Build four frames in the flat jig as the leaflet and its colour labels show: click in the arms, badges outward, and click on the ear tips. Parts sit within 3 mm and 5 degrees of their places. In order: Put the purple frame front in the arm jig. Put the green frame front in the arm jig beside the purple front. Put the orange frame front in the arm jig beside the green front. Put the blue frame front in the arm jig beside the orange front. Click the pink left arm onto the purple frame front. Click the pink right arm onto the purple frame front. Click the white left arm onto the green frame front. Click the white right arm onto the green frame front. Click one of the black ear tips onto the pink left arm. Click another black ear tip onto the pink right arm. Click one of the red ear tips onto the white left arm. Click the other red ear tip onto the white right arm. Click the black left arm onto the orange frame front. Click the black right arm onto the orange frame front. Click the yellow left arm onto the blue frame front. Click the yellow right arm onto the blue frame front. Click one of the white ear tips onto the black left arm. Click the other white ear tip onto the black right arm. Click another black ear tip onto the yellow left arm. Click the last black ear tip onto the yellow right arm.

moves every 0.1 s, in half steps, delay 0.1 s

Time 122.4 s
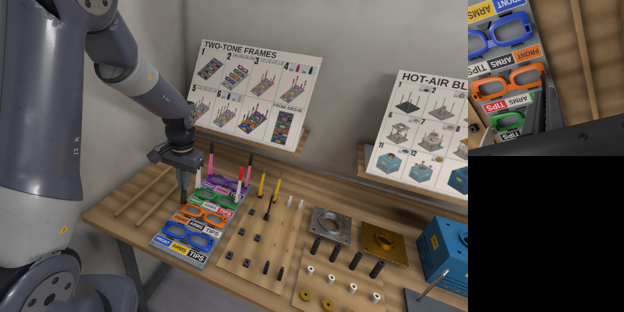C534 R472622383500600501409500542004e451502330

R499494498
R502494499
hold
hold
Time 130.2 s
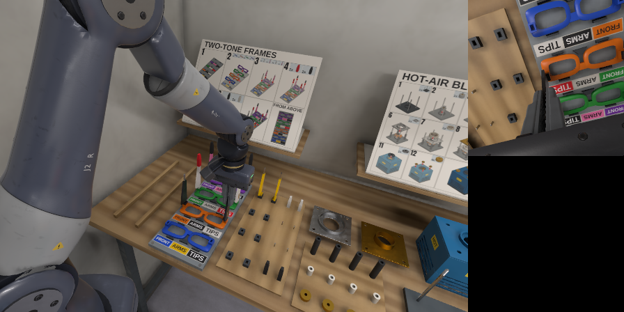C534 R505622368500600501409499542005e465504324

R497528500
R497520500
R499512498
R499502498
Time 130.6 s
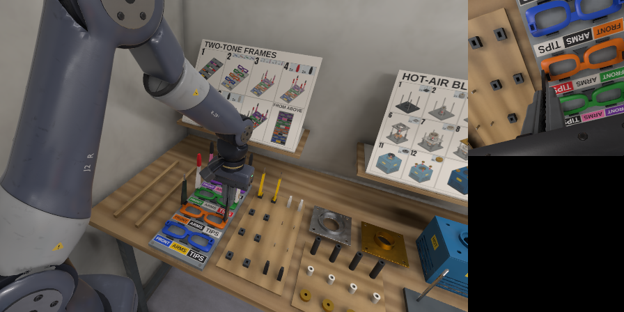C534 R505622368500600501409500542005e465504324

R499496498
R500494500
R500494500
hold
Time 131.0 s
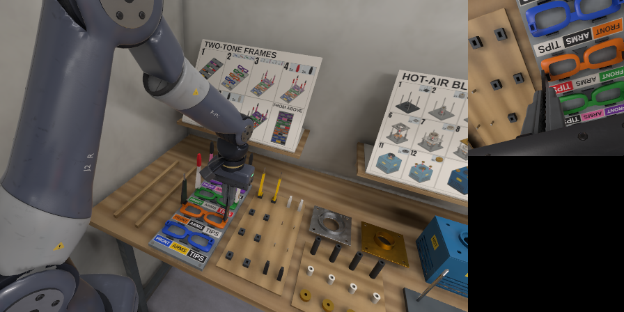C534 R505621368500600501409499542005e465504324

hold
R497502500
R497504500500500500518
R497504500
hold
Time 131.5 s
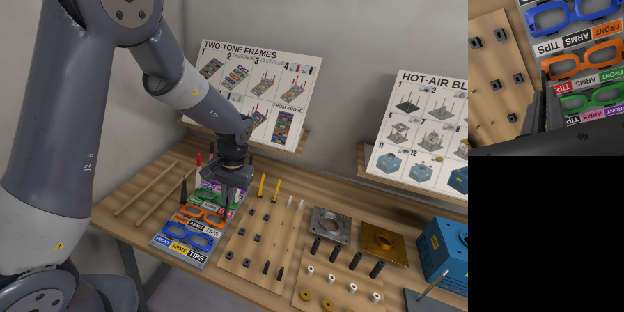C534 R504622368500600501409500542010e465504324

hold
hold
hold
R500488500
R500472500
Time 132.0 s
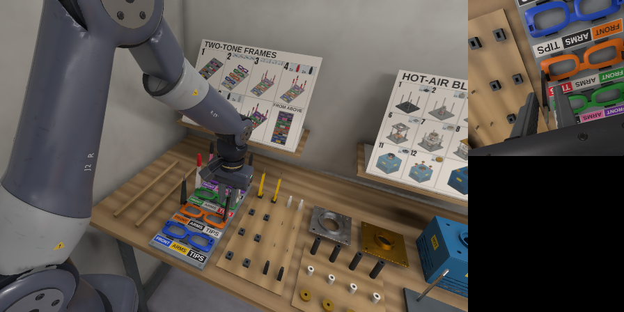C534 R504622368500600501409499542023e465504324

R499450498
R500434500
R507430505
R516440516
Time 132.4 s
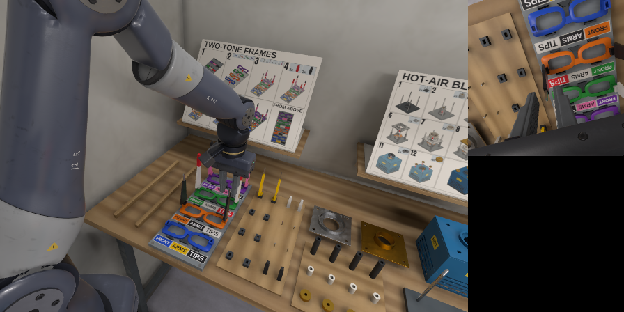C534 R504610368500600501409500542023e461500320

R531462534
R547482550
R558494563
R563498570
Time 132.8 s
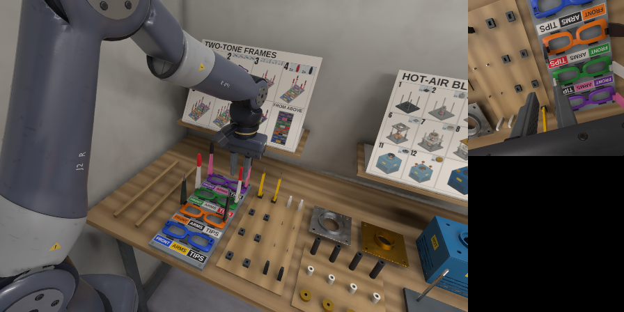C534 R511603375500600501409499542023e463502321

R567500574
R566502573
R558506563
R549512553
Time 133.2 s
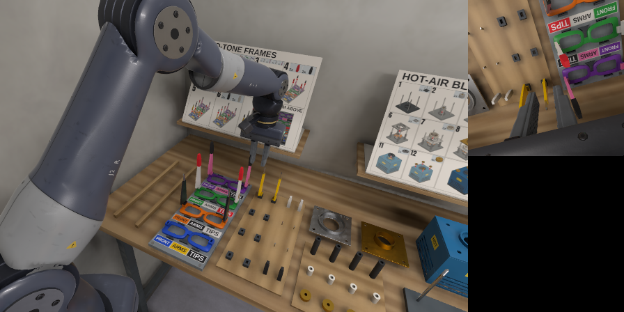C534 R527603393499600500409499541023e473512333

R532526536
R517538520
R506532508
R501520502
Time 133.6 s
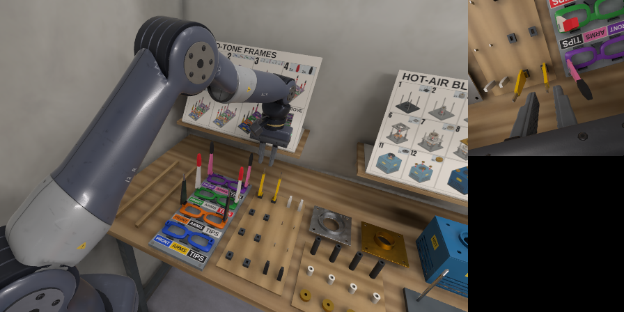C534 R533609400499600500409499541023e480522341

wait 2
R499498498
hold
R499500498
R499508498
